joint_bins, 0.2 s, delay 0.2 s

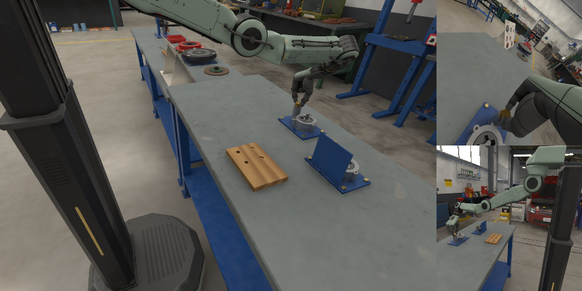R joints 9 58 30 36 -95 -100, 752 9 103, 0 0 -100, -3 100 0, 9, tips 20 37 148, 21 75 150, 8 54 76, -14 52 67. Torso joints 731. Base. Camera 112 -688 518, 30 75 -60, 93 -36 1

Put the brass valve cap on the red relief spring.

128 129 126 128 129 128 0 128 128 128 128 128 128 128 128 128 128 128 128 128 128 128 128
